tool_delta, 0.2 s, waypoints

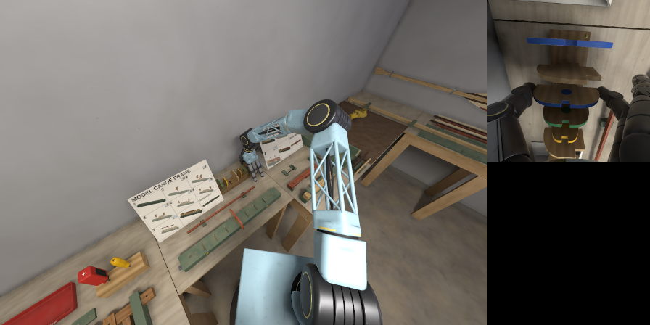R 31 881 740, 0 100 1, 62 0 -78, 107, tips 0 -70 176, 30 111 168, 0 60 178, -30 111 168. Base. Camera 953, 0 74 67, 100 0 0

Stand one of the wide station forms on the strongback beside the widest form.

R500500500500500500485t500519500i500492505m500471497r500492505 B500500500
